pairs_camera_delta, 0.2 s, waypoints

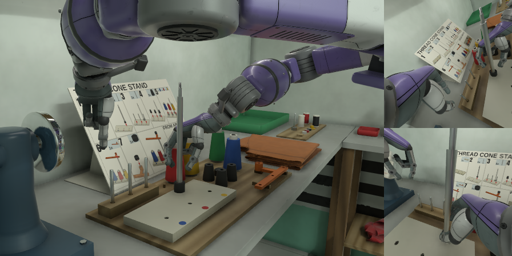R -29 84 831, -27 94 -22, -85 -12 51, 37, tips 15 21 124, 24 73 125, 7 72 125, -10 41 66. L -180 24 705, -2 98 21, 27 21 -94, 10, tips 15 -29 124, 15 -64 125, 6 -43 75, -10 -40 66. Base. Camera 360, 1 -98 -21

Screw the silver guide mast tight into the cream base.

R: position x=+0 y=+24 z=+6 rotation rx=+0.1 ry=+0.1 rz=+0.1 grip=+1 thumb thumb_x=+0 thumb_y=+0 thumb_z=+0 ring ring_x=+0 ring_y=+0 ring_z=+0 | L: position x=+0 y=+0 z=+0 grip=+1 thumb thumb_x=+0 thumb_y=+0 thumb_z=+0 index index_x=-1 index_y=+0 index_z=+0 middle middle_x=+0 middle_y=+0 middle_z=+1 ring ring_x=+0 ring_y=+0 ring_z=+0 | base forward=+0 left=+0 turn_left=+0.0
